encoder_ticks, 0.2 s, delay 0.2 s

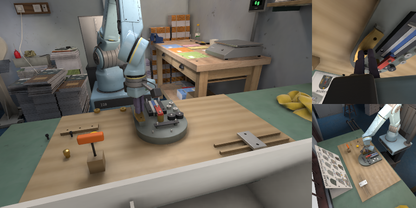R joints -28 31 -21 116 7 42 123, 498 96 75, 0 0 -100, -67 74 0, 8. Torso joints 506. Camera 1021 46 349, -88 19 -44, 23 97 -4
1726,2401,1813,3366,2126,2526,3447,8,506

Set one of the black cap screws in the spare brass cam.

1728,2402,1815,3366,2126,2524,3443,24,506
